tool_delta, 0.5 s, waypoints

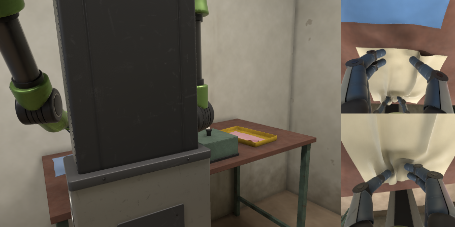R -274 457 878, 1 100 1, 90 -1 43, 30, tips 0 -23 144, 12 21 146, -12 27 146. L -355 446 1055, -1 100 -1, 91 1 42, 50, tips 0 33 145, 12 -34 147, -12 -34 146. Base. Camera 474, -1 20 98, 100 4 0

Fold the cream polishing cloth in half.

R500500503499500499501t500498501i500500500m500498500 L490520500500500510494t500497500i500503500m500503500 B500500500
